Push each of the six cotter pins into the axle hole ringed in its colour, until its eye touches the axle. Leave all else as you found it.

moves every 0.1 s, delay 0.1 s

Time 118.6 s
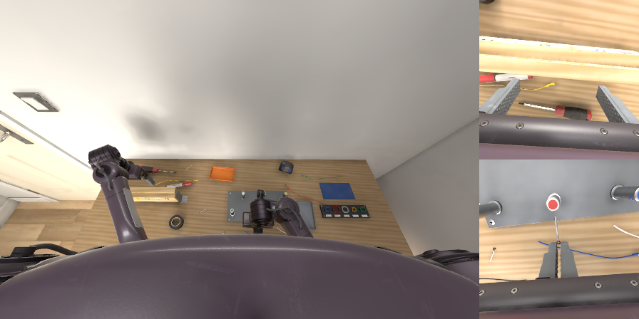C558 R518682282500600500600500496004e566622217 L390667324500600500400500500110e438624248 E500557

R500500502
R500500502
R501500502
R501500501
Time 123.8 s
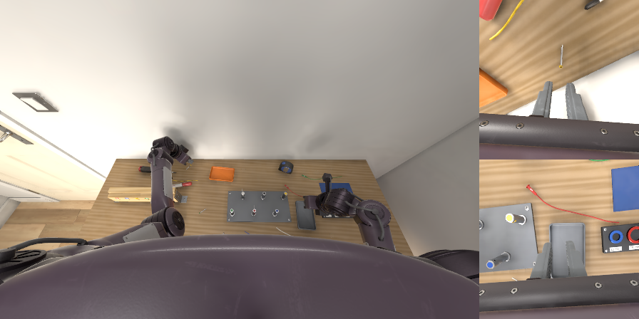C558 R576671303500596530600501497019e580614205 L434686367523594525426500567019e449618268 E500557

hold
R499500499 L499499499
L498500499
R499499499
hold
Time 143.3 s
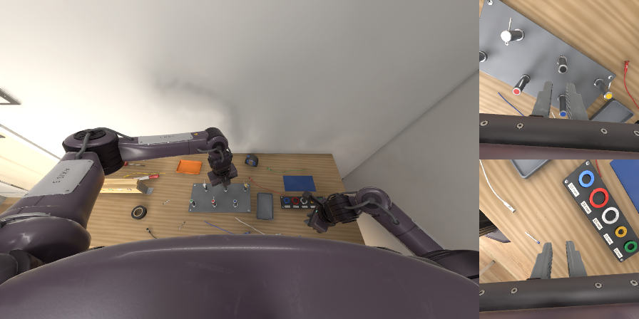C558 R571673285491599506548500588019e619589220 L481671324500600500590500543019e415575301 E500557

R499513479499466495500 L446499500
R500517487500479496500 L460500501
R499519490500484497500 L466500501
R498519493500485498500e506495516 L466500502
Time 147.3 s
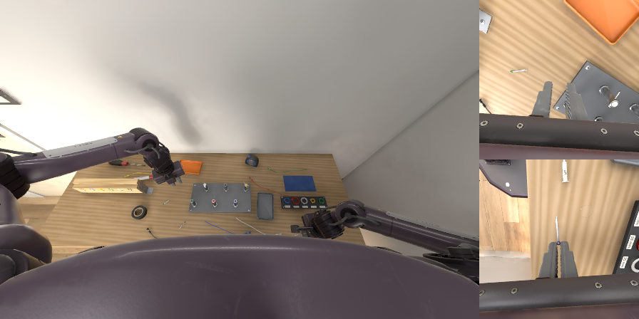C558 R569683274499600501488499599004e628575243 L430671326500600499590500543019e385566279 E500557

R456481511499536499500
R452492512500541499500e463557522
R451498512500541500500e459549527
R455499510500537500500e464525544
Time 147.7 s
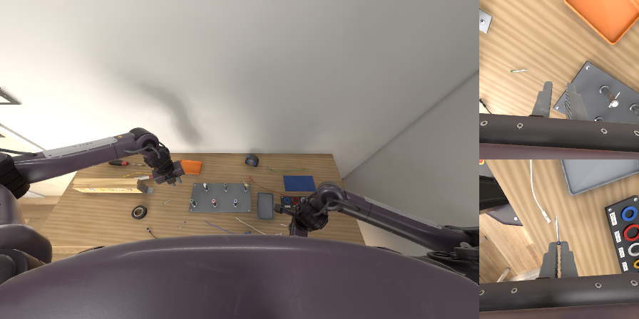C558 R551674279500600501541500591004e619591250 L430671326500600499590500543019e385566279 E500557

R459499509500534500500e469505557
R459500510500536500500e466497560
R454500511500540500500e458495558
R450499512500543500500e451494552
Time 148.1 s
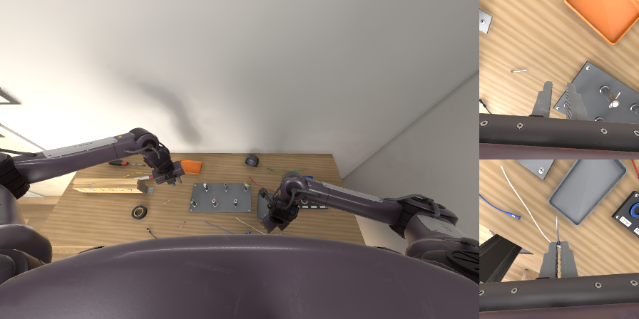C558 R532674284500600501583500556004e603597272 L430671326500600499590500543019e385566279 E500557

R447499512499546500500e446493545
R444499512499548500500e442487541
R444501513500549500500e440480537
R447506512501547500500e442479528
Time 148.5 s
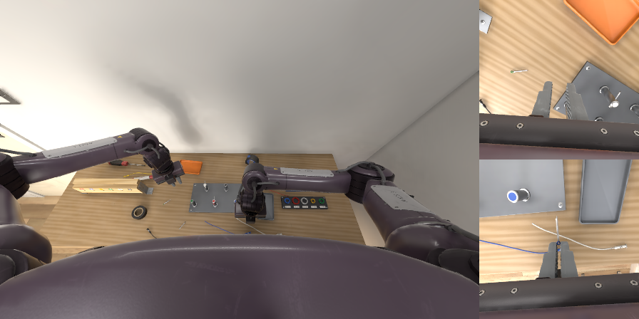C558 R508674290501600499599499490004e580594293 L430671326500600499590500543019e386565279 E500557

R452515511501542501500e446483517
R463519510500533501500e458493506
R482513507500518501500
R497505503500507501500
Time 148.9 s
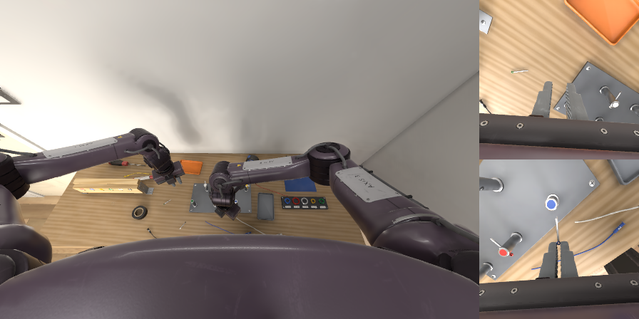C558 R487681296501600500575499433004e557587301 L430671326500600499590500543019e386566279 E500557

hold
R503500500
hold
hold
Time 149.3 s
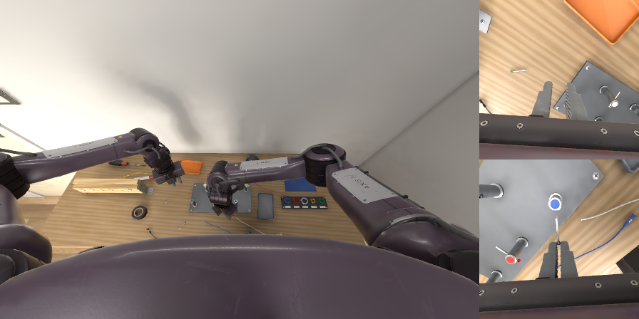C558 R486682297500600500570500429004e555588301 L430671326500600499590500543019e386566279 E500557

hold
R501499499
hold
hold
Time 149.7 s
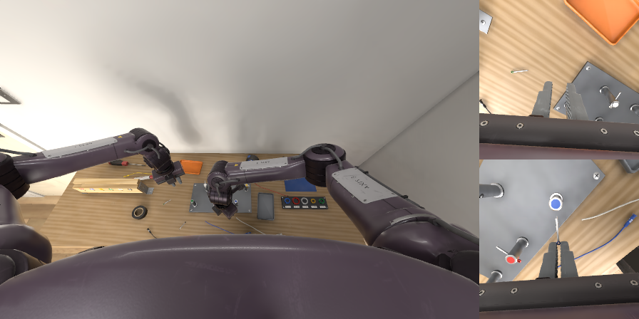C558 R486682297500600499570499429004e556588300 L430671326500600499590500543019e386566279 E500557

R503499500
hold
R502499499
hold
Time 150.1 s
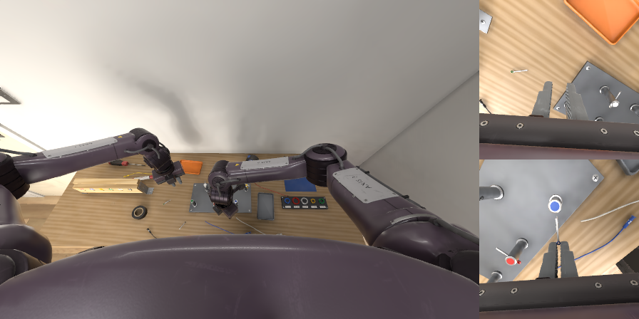C558 R487682297500600499570499429004e556588301 L430671326500600499590500543019e386566279 E500557

R501499499
hold
R501499500
R502500501
R503500502
R503499501
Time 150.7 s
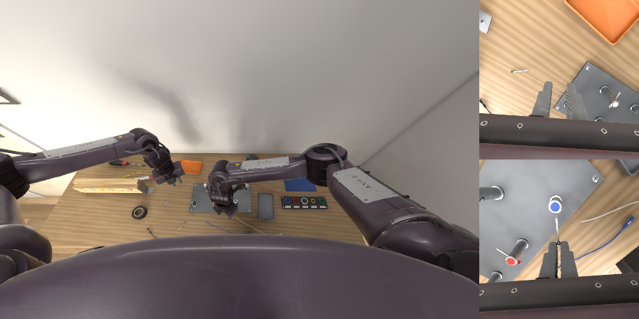C558 R487682297500600499570499429004e556588301 L430671326500600499590500543019e386566279 E500557

R503499501
R503500501
R503500501
hold
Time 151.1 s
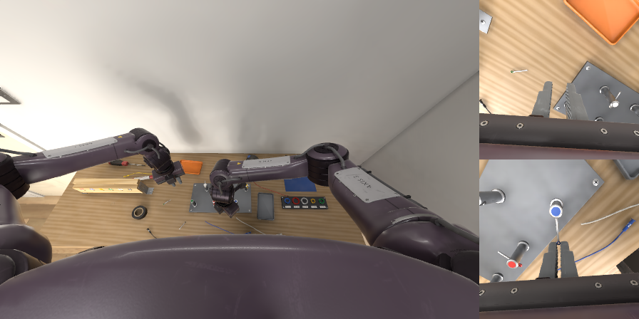C558 R488682298500600499570499429004e557587301 L430671326500600499590500543019e386566279 E500557

hold
R501499499
R503499501
R505499503
R507499505
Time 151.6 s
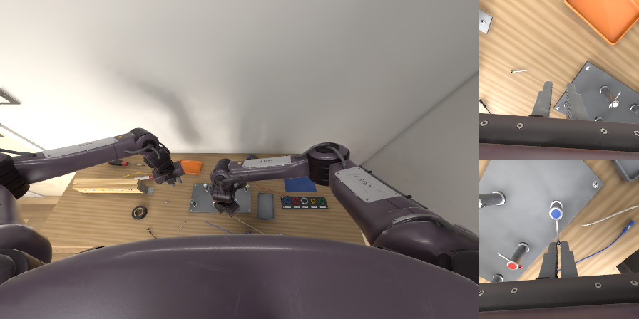C558 R489682299500600499570499429004e558587301 L430671326500600499590500543019e386566279 E500557

R508499505
R509500506501500500500
R511500509
R509499507
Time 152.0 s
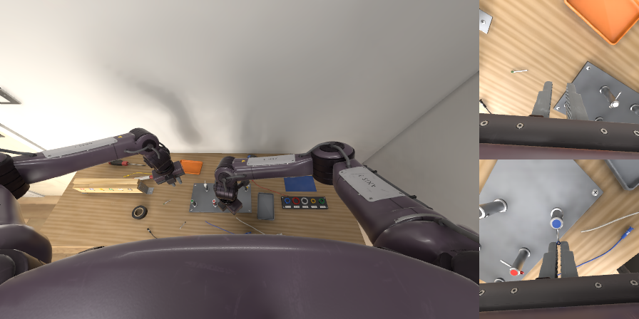C558 R492682302500600500570500429004e561586301 L430671326500600499590500543019e386566279 E500557

R509499507
R507499505
R506499504
hold
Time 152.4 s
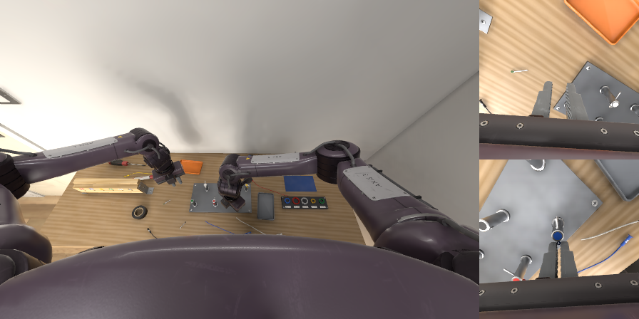C558 R494682304500600500570500429004e563586302 L430671326500600499590500543019e386566279 E500557

R503499501
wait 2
R502499500
R501499499500500499515
hold
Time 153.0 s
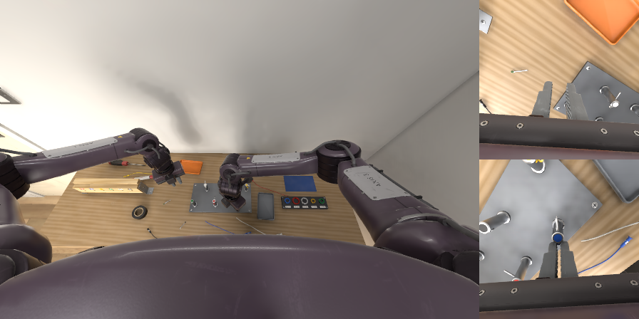C558 R494682304500600500570500429004e563586302 L430671326500600499590500543019e386566279 E500557

R501499499501500500500
hold
R501499499
hold
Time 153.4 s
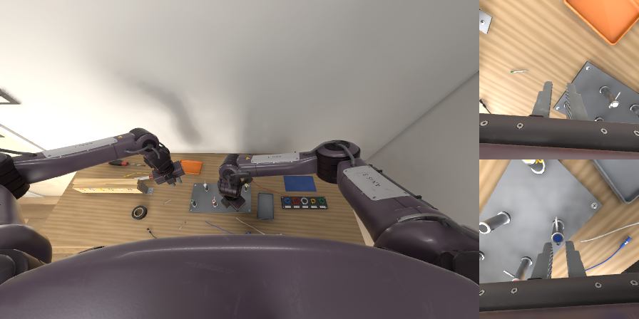C558 R494682304500600500570500429019e563586301 L430671326500600499590500543019e386566279 E500557

L501499498500499500500
R499499498 L501500496500494500500
R499497496 L503500492500487500500
R504488496 L505500483500475500500
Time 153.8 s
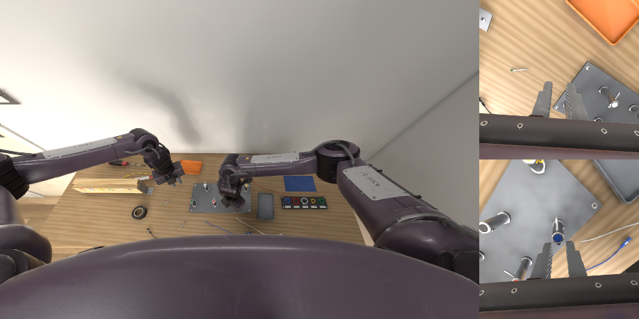C558 R494682304500600500570500429019e563586301 L430671325500600499588500547019e386566278 E500557

R513479497e513488505 L507500476500463501500
R532476497e529476508 L508501473500457501500
R551479497e546474503 L509501472500455500500
R560487497e555481493 L510501472500455500500
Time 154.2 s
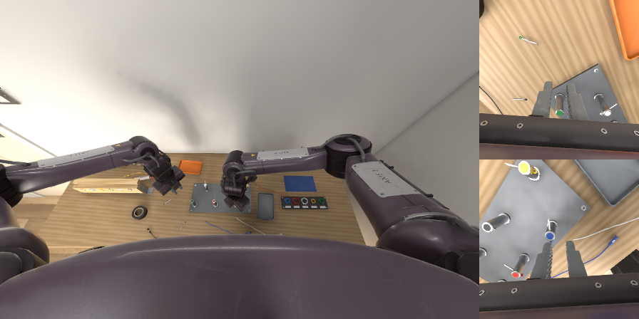C558 R501674303500600501571500429019e570580304 L433672316500600499554501584019e384567274 E500557

R563495497e557486484 L509501472500454501500
R563499498e556487478 L508502472500454501500
R562500498e553486473 L507503472500455500500
R560500498e551489466 L507506472500455500500
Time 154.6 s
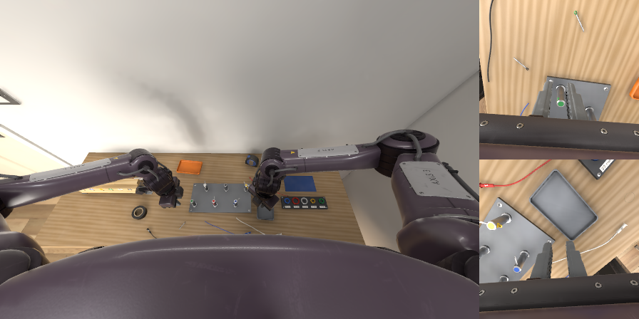C558 R527671302500600500570500429019e595572297 L436673304500600499487500599019e380569269 E500557

R556500498 L508511473500455500500
R540500497 L507522476500462500500
R523500498 L505531481500471500500
R509500500 L502526490500483500500
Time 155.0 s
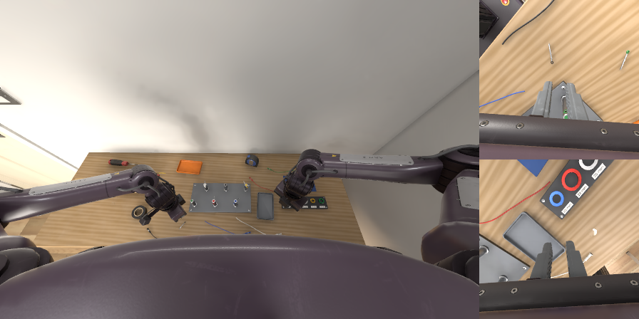C558 R550671302500600500570500429019e613568283 L438679293500600500429500571019e379573265 E500557

L500516497
R500499500 L500507499
hold
L500499498500500500500
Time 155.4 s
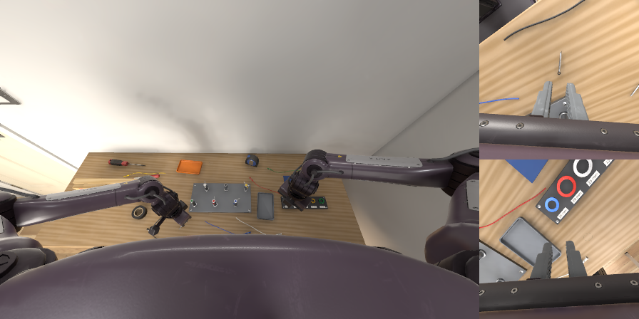C558 R553671302500600500571500429019e615567281 L439687290500600499419500559019e381577264 E500557

hold
hold
hold
R499500500 L500500500
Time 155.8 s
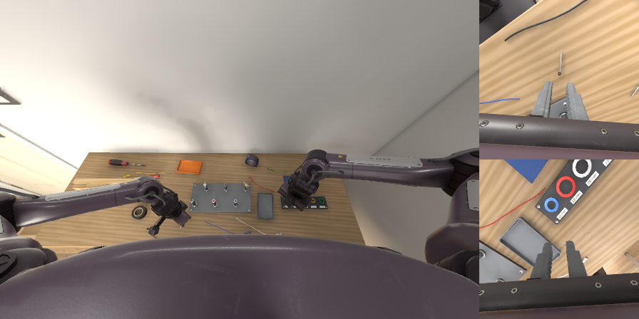C558 R552671302500600500570500429019e615567281 L439687290500600499419500559019e381577265 E500557

R498500499
R499500499 L501499500
hold
hold
hold
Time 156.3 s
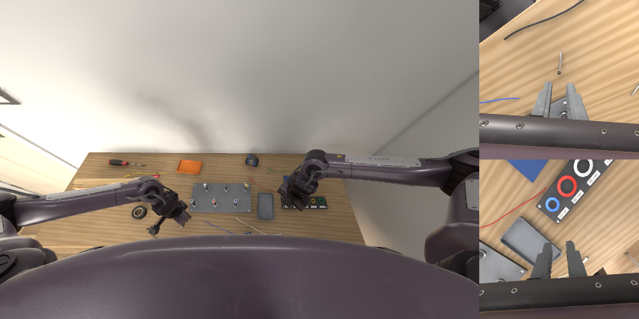C558 R552671302500600500570500429019e615567282 L439687290500600499419500559019e381577265 E500557

L499503498
L499508498
L499515498e504505504
L500520497e506508505
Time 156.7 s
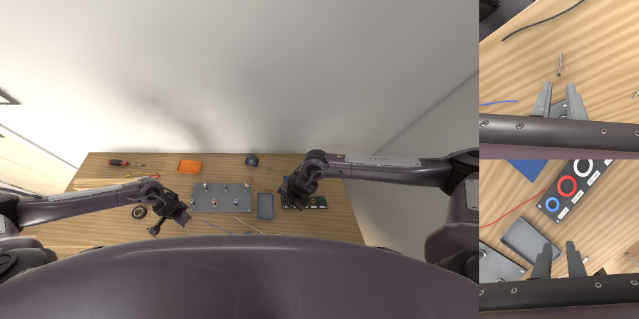C558 R552671302500600500570500429019e615567282 L439690290500600499419500559019e381578265 E500557

L500516498e505507504
L500510498
L501505500
L501503499
